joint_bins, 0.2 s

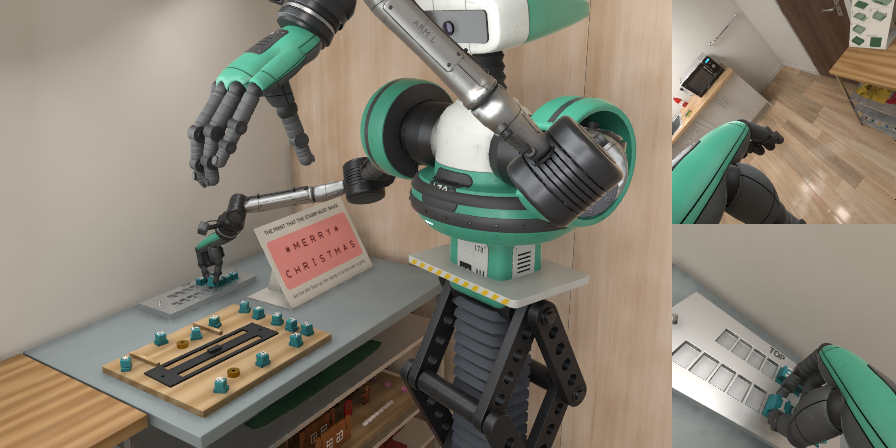R joints -29 50 37 69 35 -49 40, 222 -771 51, -1 2 -100, 34 -94 -2, 5, tips 15 32 124, 16 60 125, 7 45 63, -10 43 56, -22 42 51. L joints 98 38 -50 75 62 -103 26, 562 248 575, 0 0 -100, -100 0 0, 96, tips 15 12 123, 21 -106 124, 4 -106 125, -13 -107 122, -28 -104 102. Torso joints 423. Base. Camera 875 902 728, -51 -81 -29, -84 54 -3

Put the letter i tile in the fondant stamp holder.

130 128 126 124 129 131 126 0 128 128 128 128 128 128 128 128 128 128 128 128 128 128 128 128 128 128 128 128 128 128 255 128 128 128 128 128 128 128 128 128 128 128 128 128 128 128 128 128 128 128
